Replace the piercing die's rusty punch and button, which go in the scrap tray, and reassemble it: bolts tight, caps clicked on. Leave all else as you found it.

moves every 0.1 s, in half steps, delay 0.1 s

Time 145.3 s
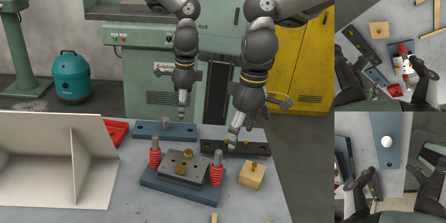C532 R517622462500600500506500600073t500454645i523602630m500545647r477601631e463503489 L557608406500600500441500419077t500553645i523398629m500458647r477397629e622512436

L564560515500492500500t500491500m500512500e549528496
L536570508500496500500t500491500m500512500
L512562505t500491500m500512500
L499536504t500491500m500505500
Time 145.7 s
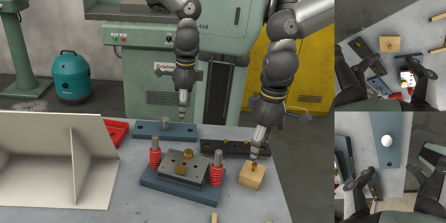C532 R517622461500600500506500600073t500454645i523602630m500545647r477601631e463503489 L566622408500600500445500417053t500543645i523398629m500472647r477397629e629519434

L497510503t500491500m500505500
L500498503500500500500t500490500m500504500
L500498503t500488500
Lt500488500
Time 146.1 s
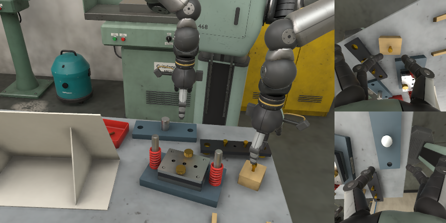C532 R517622462500600500506500600073t500454645i523602630m500545647r477601631e463503489 L566623408500600500445500417037t500532645i523398629m500477647r477397629e629519434

Lt500491498i500502502m500514496r500502502
R499500501 L497498503t500499500i500499500m500501500r500501500
R496500502 L497498503t500498500m500497501
L497498503r500499499
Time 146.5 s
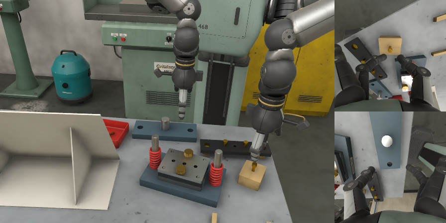C532 R517622461500600500506500600073t500454645i523602630m500545647r477601631e463503489 L566623408500600500445500417027t500526645i523397629m500481646r477400632e628519434

Lr500498498
Lm500499500
Lt500499500r500496496
L499512501r500497497
L499536501r500497498e496534486
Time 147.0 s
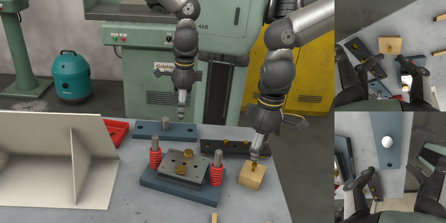C532 R517622461500600500506500600073t500454645i523602630m500545647r477601631e463503489 L566623408500600500445500417028t500524645i523399630m500478647r477401632e628520433

L500548503e499546483
L501544501r500496496
L500530503r500498498
L499512504
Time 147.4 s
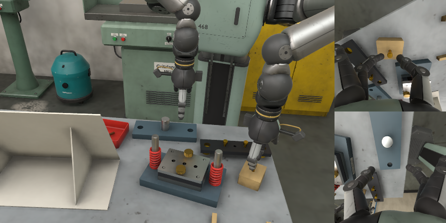C532 R517622461500600500506500600073t500454645i523602630m500545647r477601631e463503489 L566633407500600500445500417028t500524645i523399630m500478647r477398630e628527431

hold
hold
hold
hold
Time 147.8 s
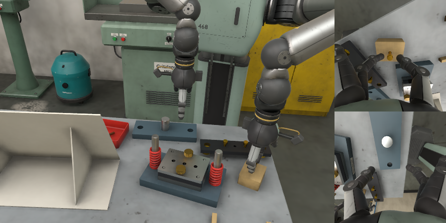C532 R517622461500600500506500600073t500454645i523602630m500545647r477601631e463503489 L566634408500600500445500417028t500524645i523399630m500478647r477398629e628528431

hold
L501498501
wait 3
Lt500497500m500504500
L499498504t500495500m500505500
Lm500505500
